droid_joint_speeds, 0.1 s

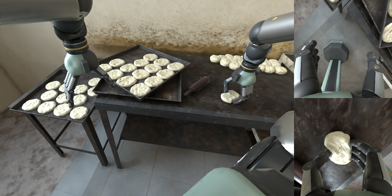R joints 0 126 -36 93 -51 34 -80, 330 -684 799, 0 0 -100, -99 12 0, 51, tips 0 -40 145, 23 26 147, 0 29 147, -23 28 147. L joints 134 -16 -126 64 -64 59 -100, 549 -101 939, 0 0 -100, 0 -100 0, 126, tips 0 76 145, 23 -74 147, 0 -74 147, -23 -74 147. Torso joints 519. Camera 123 -49 1253, 62 -41 -67, -55 -83 0

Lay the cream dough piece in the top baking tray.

[0.00, 0.00, 0.00, 0.00, 0.00, 0.00, 0.00, 0.74, 0.000, 0.000, 0.000, 0.000, -0.012, -0.004, 0.000, -0.012, -0.004, 0.000, -0.015, -0.004, 0.00, 0.00, 0.00, 0.00, 0.00, 0.00, 0.00, 0.00, 0.000, 0.000, 0.000, 0.000, 0.000, 0.000, 0.000, 0.000, 0.000, 0.000, 0.000, 0.000, 0.000]
